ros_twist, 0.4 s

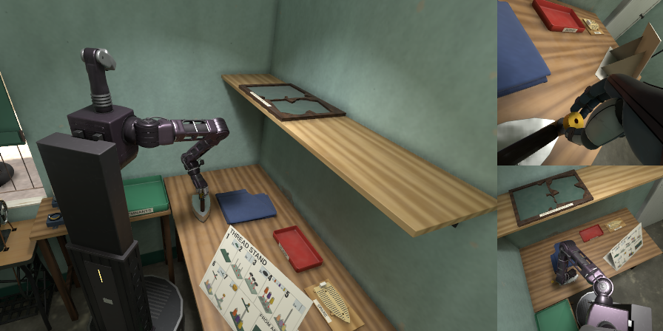R 300 -288 158, 0 0 -100, -55 -84 0, 18, tips 12 23 104, 20 53 105, 5 54 105, -9 36 47, -18 35 43. Base. Camera -794 -709 1048, 84 15 -51, 22 -97 8

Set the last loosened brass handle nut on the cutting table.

twist: {linear: {x: -0.007, y: 0.004, z: 0.009}, angular: {x: 0.00, y: 0.00, z: -0.26}}
gripper: {position: 0.003}
thumb: {thumb_x: 0.000, thumb_y: 0.003, thumb_z: -0.002}
index: {index_x: 0.002, index_y: -0.003, index_z: 0.000}
middle: {middle_x: 0.000, middle_y: 0.000, middle_z: 0.000}
ring: {ring_x: 0.000, ring_y: 0.000, ring_z: 0.000}
little: {little_x: 0.000, little_y: 0.000, little_z: 0.000}
cmd_vel: {linear: {x: 0.000, y: 0.000}, angular: {z: 0.000}}
